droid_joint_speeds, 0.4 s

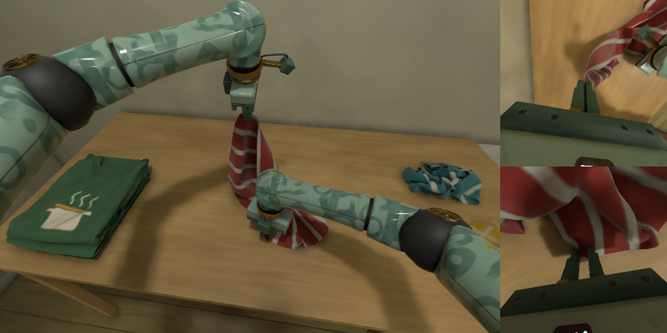R joints 66 6 -90 71 91 -93 114, 455 6 814, 0 1 -100, -31 -95 -1, 16. L joints 100 16 -85 72 110 -106 -1, 611 84 1112, 31 1 -95, -95 0 -31, 2. Torso joints 369. Base. Head 8 45. Camera 136 11 1408, 70 10 -71, 14 -99 0

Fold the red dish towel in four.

[0.00, 0.04, 0.00, 0.06, -0.01, 0.00, 0.01, 0.98, 0.00, 0.00, 0.00, 0.00, 0.00, 0.00, 0.00, 0.97, 0.000, 0.000, 0.000, 0.000, 0.00, 0.00]
